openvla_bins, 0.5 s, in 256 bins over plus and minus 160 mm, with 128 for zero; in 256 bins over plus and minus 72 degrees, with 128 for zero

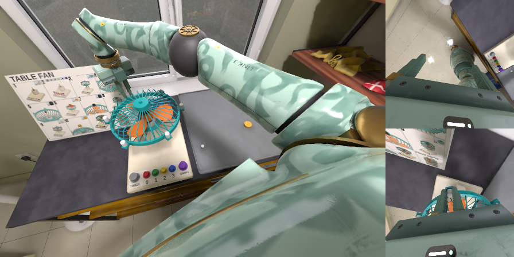R -267 -144 519, -1 57 82, 72 -56 40, 13. L -474 191 74, 1 58 82, 64 -63 44, 110. Base. Head -34 55. Camera 557, 0 -58 -82

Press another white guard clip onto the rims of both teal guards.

128 125 124 128 128 128 1 128 128 128 128 128 128 255 128 128 128 128 128
